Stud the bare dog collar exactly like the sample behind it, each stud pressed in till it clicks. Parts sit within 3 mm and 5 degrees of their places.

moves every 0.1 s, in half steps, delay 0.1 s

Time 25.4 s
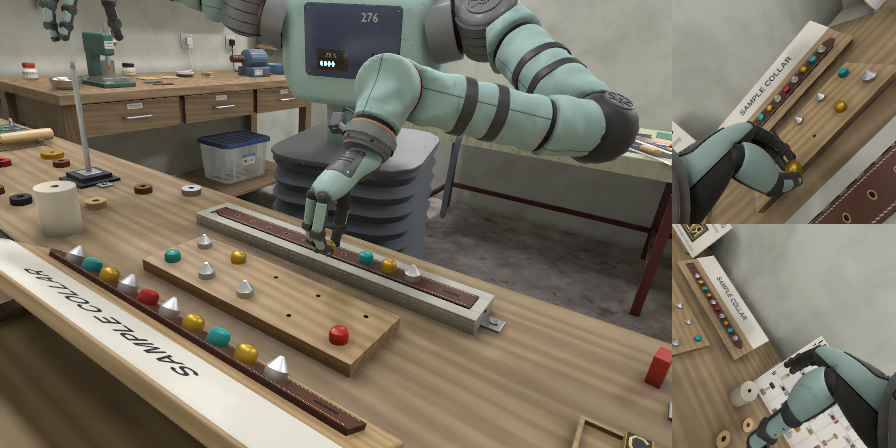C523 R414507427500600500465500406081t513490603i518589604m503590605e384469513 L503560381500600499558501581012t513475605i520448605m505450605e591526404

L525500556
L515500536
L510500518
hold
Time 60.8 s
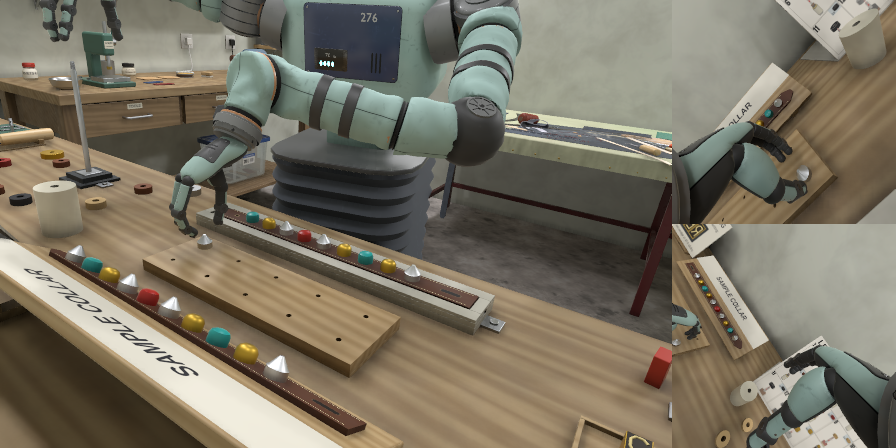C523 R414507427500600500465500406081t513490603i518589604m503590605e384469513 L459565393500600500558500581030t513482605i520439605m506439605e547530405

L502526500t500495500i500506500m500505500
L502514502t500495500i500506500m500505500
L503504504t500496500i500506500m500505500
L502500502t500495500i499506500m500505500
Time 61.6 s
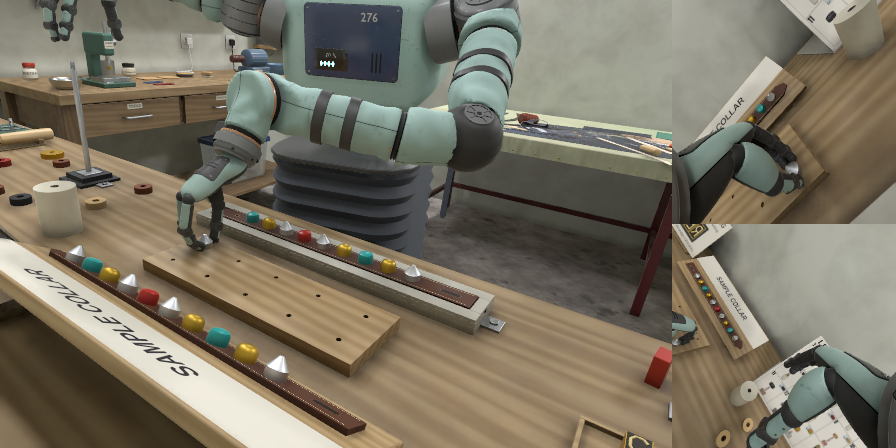C523 R414507427500600500465500406081t513490603i518589604m503590605e384469513 L459568393500600500558500581015t513477606i521450606m506449606e547532406

L502500502t501486496i499505498m499504498e501494496
L502486502t501484495i499506498m500505498
L503470504t502486496i499507498m500505498
L505456515m500506497
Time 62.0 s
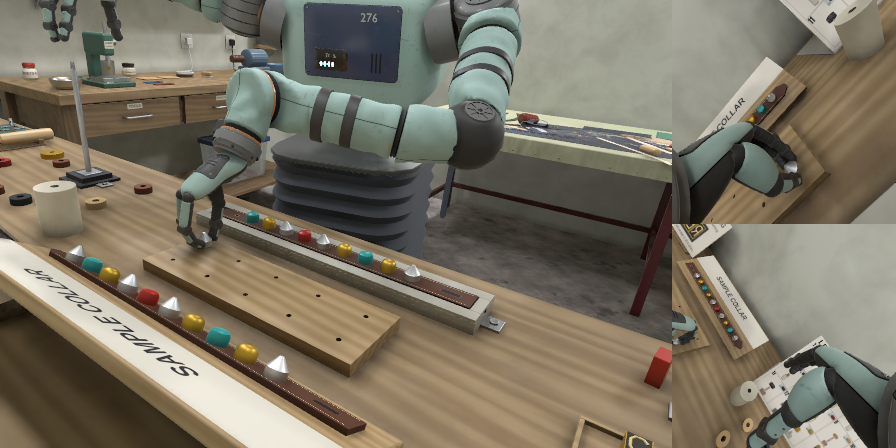C523 R414507427500600500465500406081t513490603i518589604m503590605e384469513 L459566393500600500558500581013t512474605i521450606m506448605e547530405

L511452535
L519468564
L523488587
L522500590
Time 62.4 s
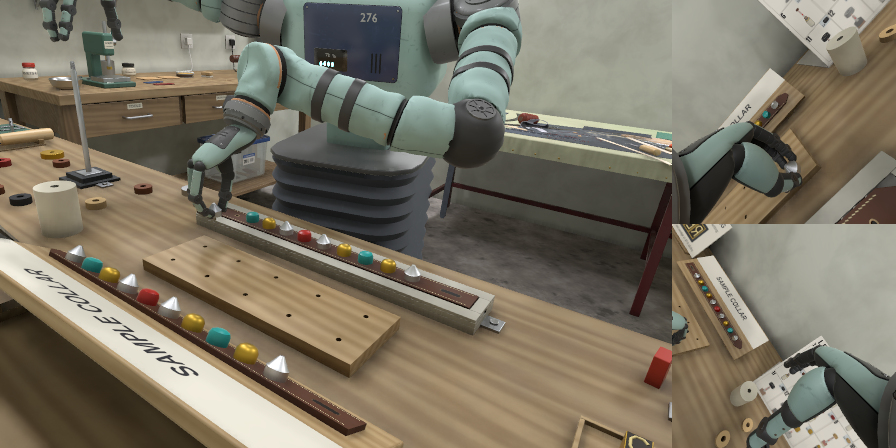C523 R414507427500600500465500406081t513490603i518589604m503590605e384469513 L462560406500600500558500581013t513474605i521450606m505449605e547531406

L518502582
L515500558
L509500537
L506500519
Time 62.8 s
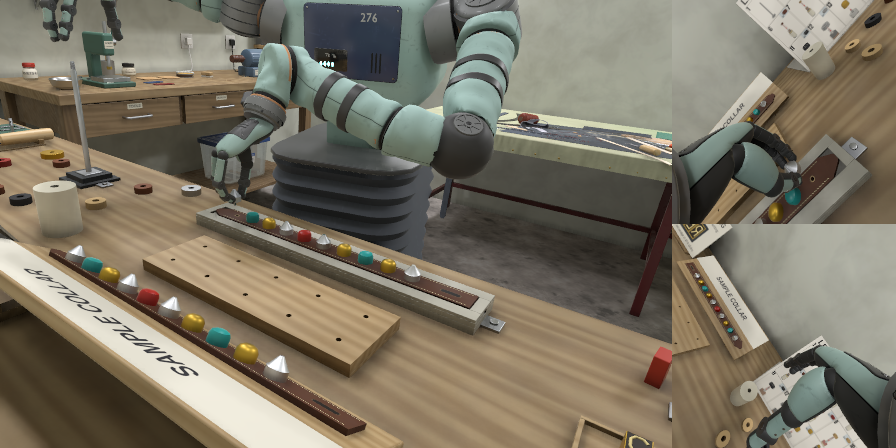C523 R414507427500600500465500406081t513490603i518589604m503590605e384469513 L465560419500600500558500581013t513474605i521450606m505449605e545536409

hold
hold
hold
L502508502
L502520502e506502501
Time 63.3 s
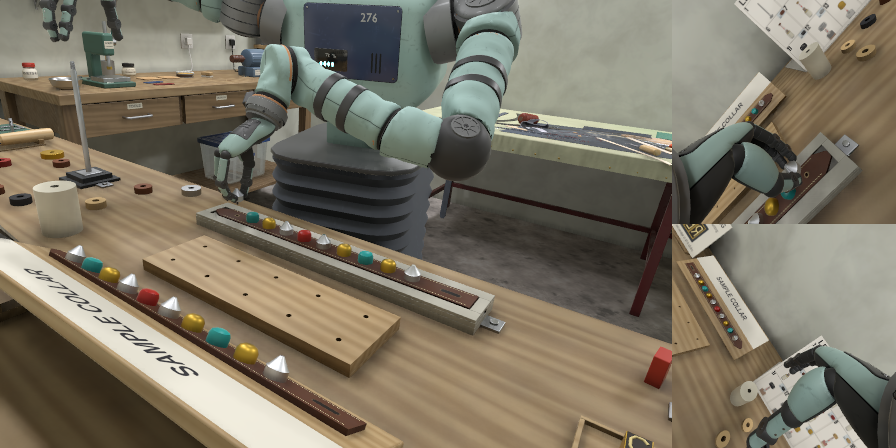C523 R414507427500600500465500406081t513490603i518589604m503590605e384469513 L465561420500600500558500581013t513474605i521450606m505449605e545536410

L502520502e506502499
L502516502
L502512502
L502506502
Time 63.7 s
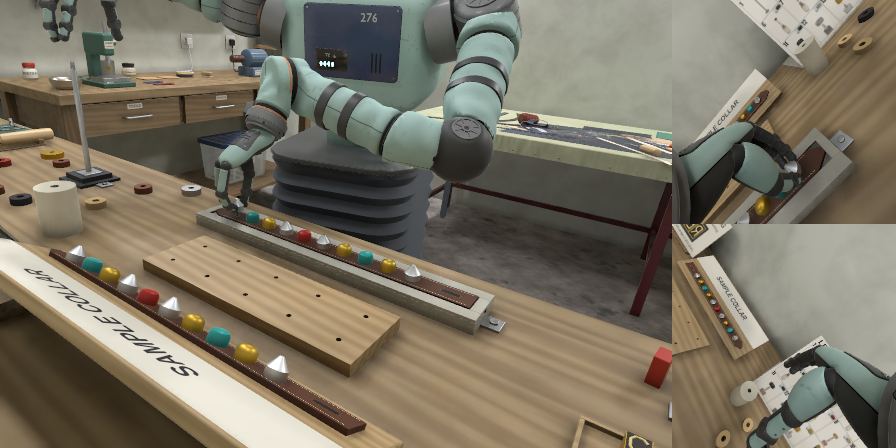C523 R414507427500600500465500406081t513490603i518589604m503590605e384469513 L465566420500600500558500581013t513474605i521450606m505449605e546537410

Li498508497m500505498
hold
hold
L502500502t501493498i499504499m500503499
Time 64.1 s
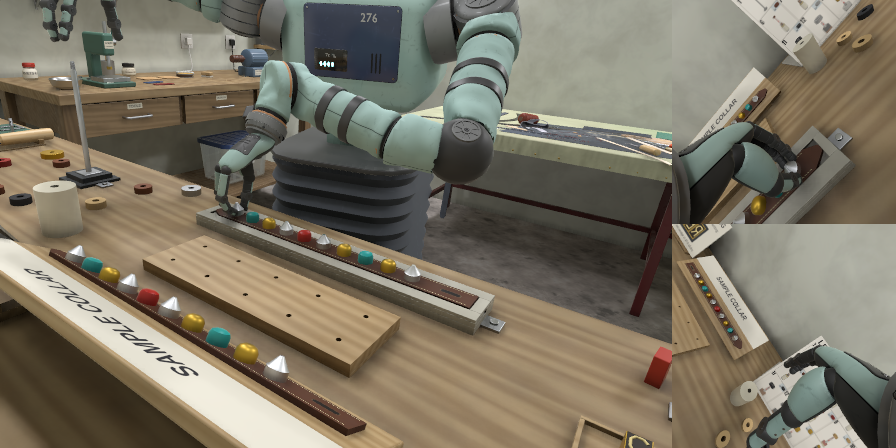C523 R414507427500600500465500406081t513490603i518589604m503590605e384469513 L465566420500600500558500581013t513475605i520450605m506449605e546537410

Lt500499500i501500500m499500500
L502500502t500501500i500499500m500499500
Lt500501500i500498500m500498500
Lt500502500i500498500m500498500
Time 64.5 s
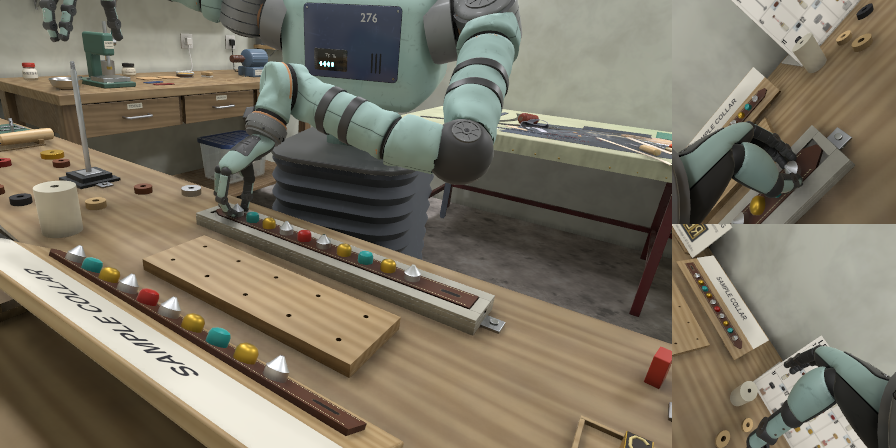C523 R414507427500600500465500406081t513490603i518589604m503590605e384469513 L465567420500600500558500581016t512476605i521449606m505447605e547537410

Lt500502500i500497500m500497500
Lt500508500i500490500m500492500
Lt500508500i499489500m500490500
L504490499
